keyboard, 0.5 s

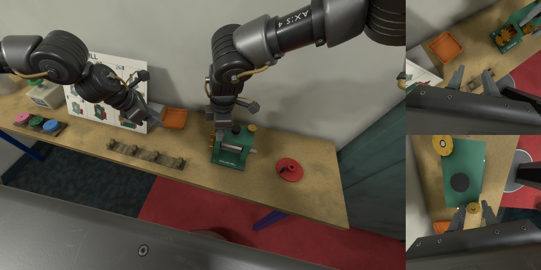R 53 457 341, 0 100 0, 2 0 -100, 37. L -153 438 384, 45 86 24, 48 0 -88, 41. Base. Head 12 54. Camera 1484, 0 81 58, 100 0 0

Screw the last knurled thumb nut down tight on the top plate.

R> q49 x37
